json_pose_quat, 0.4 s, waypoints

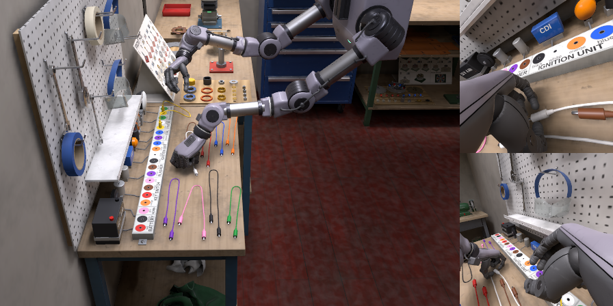R 693 -40 179, -18 69 -70, 87 44 21, 22, tips 15 28 124, 22 66 125, 5 65 125, -11 40 66, -27 37 60. L 699 229 -2, 0 1 -100, -92 -38 0, 10, tips 15 -29 108, 22 -64 110, 5 -44 74, -11 -40 66, -27 -38 59. Base. Camera 742 1624 1000, -12 -82 -56, -99 14 0
{"right": {"position": [0.693, -0.040, 0.179], "rotation": [0.267, -0.450, -0.806, -0.277], "gripper": 0.022, "thumb": [0.015, 0.028, 0.124], "index": [0.022, 0.066, 0.125], "middle": [0.005, 0.065, 0.125], "ring": [-0.011, 0.040, 0.066], "little": [-0.027, 0.037, 0.060]}, "left": {"position": [0.699, 0.229, -0.002], "rotation": [0.003, -0.831, 0.556, 0.001], "gripper": 0.010, "thumb": [0.015, -0.029, 0.108], "index": [0.022, -0.064, 0.110], "middle": [0.005, -0.044, 0.074], "ring": [-0.011, -0.040, 0.066], "little": [-0.027, -0.038, 0.059]}, "base": [0.000, 0.000, 0.000]}

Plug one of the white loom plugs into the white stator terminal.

{"left": {"position": [0.699, 0.230, -0.006], "gripper": 0.006, "thumb": [0.015, -0.033, 0.109], "index": [0.021, -0.060, 0.110]}}
